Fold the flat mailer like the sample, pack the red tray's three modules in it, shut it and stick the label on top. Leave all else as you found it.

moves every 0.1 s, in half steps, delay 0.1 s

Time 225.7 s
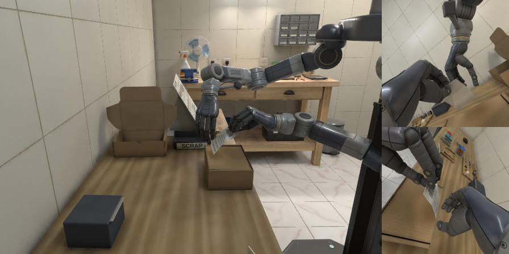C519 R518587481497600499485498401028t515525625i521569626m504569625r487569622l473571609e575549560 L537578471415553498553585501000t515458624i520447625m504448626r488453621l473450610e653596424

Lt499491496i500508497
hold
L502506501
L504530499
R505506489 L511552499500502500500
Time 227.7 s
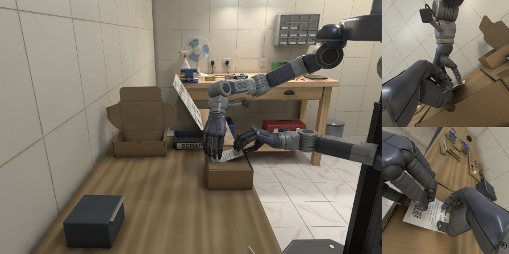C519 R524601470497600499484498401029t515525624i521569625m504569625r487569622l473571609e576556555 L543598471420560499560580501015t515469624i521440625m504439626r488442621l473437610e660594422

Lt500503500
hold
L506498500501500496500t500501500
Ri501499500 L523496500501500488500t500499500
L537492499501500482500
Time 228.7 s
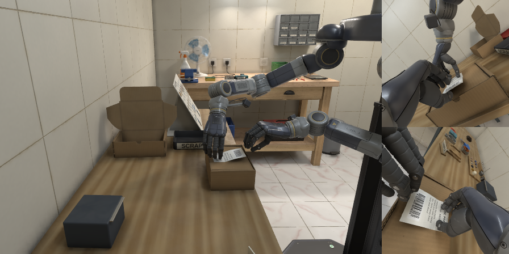C519 R525601470497600499484498401028t517525624i521568625m504568625r487569622l473571609e577557555 L553595471436577499577564501016t515469624i521439625m503438626r488438621l473436610e663593421

hold
Rt494501500i499500500
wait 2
Rt494500501i500501500
L498502499
Rt494500500
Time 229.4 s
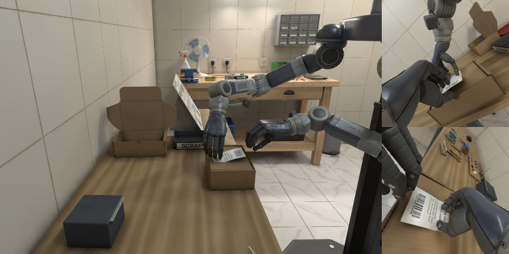C519 R525601470497600499484498401028t516526624i521568625m504568625r487569622l473571609e577557555 L555595472441581499581559501015t515468624i521439625m503438626r488438621l473436610e661594421

L496502499
Rt493500500
hold
Rt493500500 Lt500502500i500497500m501498499r500498500l500498500
R497508503 L499494473501506490500t500510500i500489500m501490499r500489500l500491500
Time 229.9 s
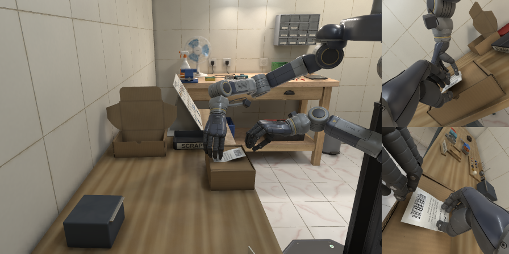C519 R525601470497600499484498401028t516526625i521569625m504568625r487569622l473571609e576556555 L554595472441581499581559501015t515468624i521439625m503438626r488438621l473436610e661594422

R497492503 L499484434499512479500m500490500l500491500
R510480503t494499500 L498474413498516475500i500492500l500492500
R542480497498498499500t500499500 L497472410498518475500
R563490496500496500500t505499500 L494472414496520476500m500499500
R546508498 L479472416494522474500
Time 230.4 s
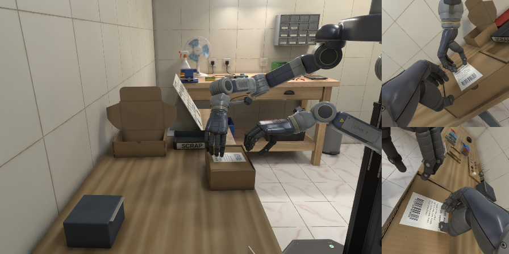C519 R528599470497600499484498401028t509526624i521569625m504568625r487569622l473571609e577557558 L553591455456590504590544492035t515478624i521428625m504428625r488427622l473426610e664594424

R520522501t504500500 L460470415494524474500
R504528501e506508502 L446472415494526474500
R500524500e504504501 L441472418493526473500
R502518501 L441470418493526473500
R504516501 L444472423492522475500
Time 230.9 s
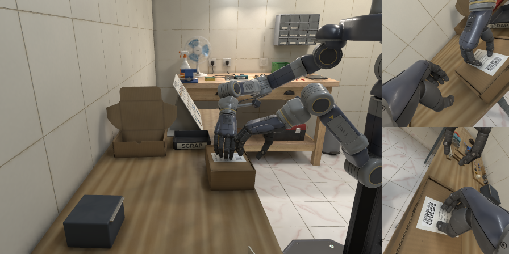C519 R534601470497600499485498401029t515525624i521569625m504568625r487569622l473571609e580559560 L545585434478597506593523472036t515478624i521428625m504428625r488427622l473425610e627596430

R502500501 L465482452495514486500
R508484500i500499500 L488494482
R534478503t500501500
R561484506
R550506505
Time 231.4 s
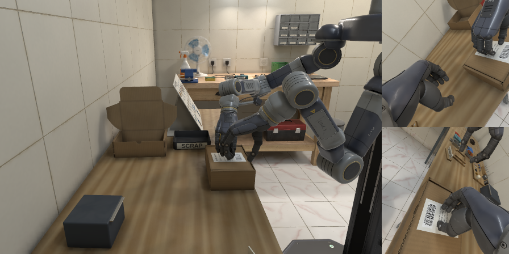C519 R537599470498600499485499401028t515525624i521568625m504568625r487569622l473571609e580559561 L535580420492600504591509459036t515478624i521428625m504428625r488427622l473425610e608589425

R524522502e511510507
R506526500
R500522500
R502518501
R502516501t499500500
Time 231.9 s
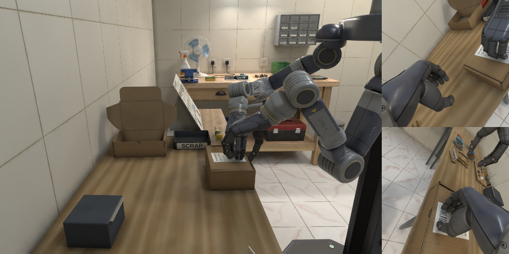C519 R543602470497600499485498401028t516525624i521568625m504568625r487569622l473571609e583562564 L536580421492600504591509459036t515478624i521428625m504428625r488427622l473425610e608589425

R500500500i500501500 L500500500
R499478502t500495501i500505500m500504500r500504500l500504500
R498446516498506501500i500506500m500505500
R499424537498514501500t500496500i500504500m500504500
R497440567498526501500t500499500i500501500m500501500e521484553
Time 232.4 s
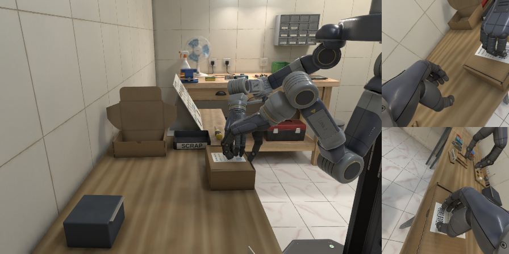C519 R543597472497600499484498401035t515522625i521572625m504571625r487572622l473574609e583560565 L535580421492600504591509459036t515478624i521428625m504428625r488427622l473425610e608589425

R491468591498536501500e544498567
R488484602496540501500e557510565
R488486602496540499500e561512557
R488484602498540499500e561510551
R488482600498540501500e561508545
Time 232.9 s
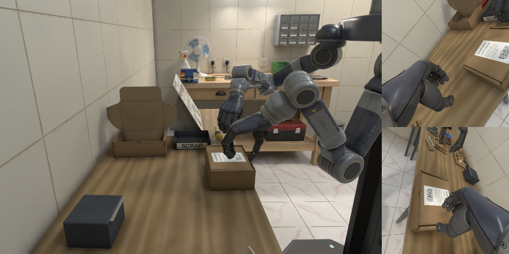C519 R541587492496600497457495410037t515521625i521573625m504573625r487573622l473575609e595560581 L536580421492600504591509459036t515478624i521428625m504428625r488427622l473425610e608589425

R490484601498538501500
R490484601498538499500
R488484600498540499500
R488486600498540499500e552500524
R488486600498540501500e548498521
